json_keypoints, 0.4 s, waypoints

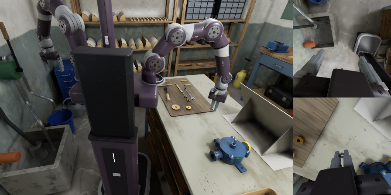R 101 -578 117, 1 -1 -100, -46 -89 0, 12. L 238 498 263, 0 0 -100, 0 -100 0, 94. Base. Camera -704 -206 716, 82 6 -56, 8 -100 2
{"right": {"points": [99.0, -577.2, 236.5, 107.9, -563.7, 116.5, 93.2, -592.0, 116.5]}, "left": {"points": [238.4, 498.3, 383.0, 238.3, 441.1, 263.1, 238.3, 555.1, 262.9]}, "base": [0.0, 0.0, 0.000]}

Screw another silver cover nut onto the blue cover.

{"right": {"points": [-17.8, -621.1, 246.6, -19.2, -611.6, 126.5, -17.2, -631.5, 126.6]}, "left": {"points": [238.3, 498.2, 383.1, 238.1, 441.0, 263.1, 238.1, 555.0, 263.0]}, "base": [0.1, 0.0, 0.000]}
